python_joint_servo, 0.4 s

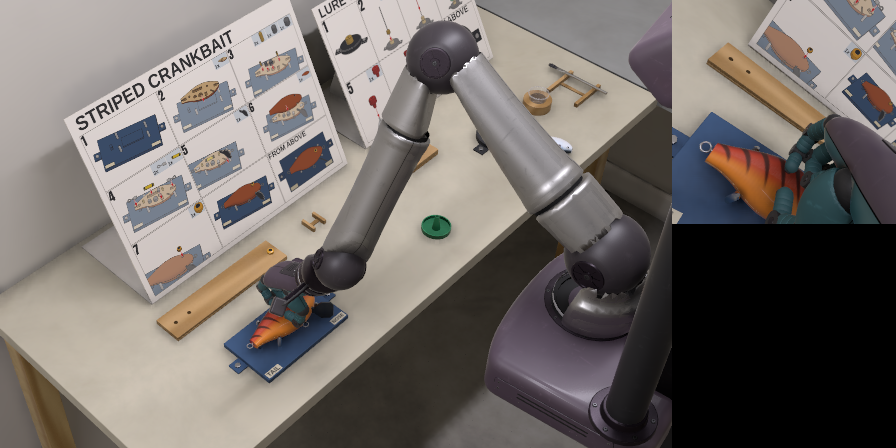R joints 2 56 31 112 57 -43 -45, 516 154 37, 1 0 -100, 99 -15 1, 6, tips 17 32 102, 18 62 103, 7 44 66, -10 41 58, -22 41 53. Torso joints 788. Base. Camera -216 1012 1408, 41 -57 -71, -80 -59 1
arm.servo_j([0.038, 0.985, 0.545, 1.961, 0.991, -0.751, -0.794])
arm.gripper.move(0.006)
arm.move_thumb(0.017, 0.032, 0.102)
arm.move_index(0.018, 0.062, 0.103)
arm.move_middle(0.007, 0.044, 0.066)
arm.move_ring(-0.010, 0.041, 0.058)
arm.move_little(-0.022, 0.041, 0.053)
torso.move(0.788)
base.move(0.000, 0.000, 0.000)

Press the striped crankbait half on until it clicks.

arm.servo_j([0.051, 0.938, 0.565, 1.979, 1.049, -0.737, -0.842])
arm.gripper.move(0.019)
arm.move_thumb(0.017, 0.024, 0.106)
arm.move_index(0.016, 0.071, 0.108)
arm.move_middle(0.007, 0.043, 0.074)
arm.move_ring(-0.010, 0.041, 0.066)
arm.move_little(-0.022, 0.040, 0.057)
